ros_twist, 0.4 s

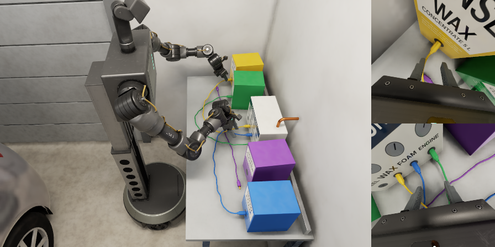R 562 -48 106, 44 -15 -88, -40 -92 -4, 54. L 581 478 92, 40 22 -89, 47 -88 0, 40. Base. Camera 276 -959 1234, 0 66 -75, 100 -5 -4

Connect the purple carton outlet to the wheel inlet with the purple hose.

right_twist: {linear: {x: -0.088, y: -0.207, z: -0.010}, angular: {x: 0.08, y: 0.00, z: -0.91}}
right_gripper: {position: 0.054}
left_twist: {linear: {x: -0.042, y: -0.047, z: -0.011}, angular: {x: -0.01, y: -0.01, z: 0.91}}
left_gripper: {position: 0.040}
cmd_vel: {linear: {x: 0.000, y: 0.000}, angular: {z: 0.000}}
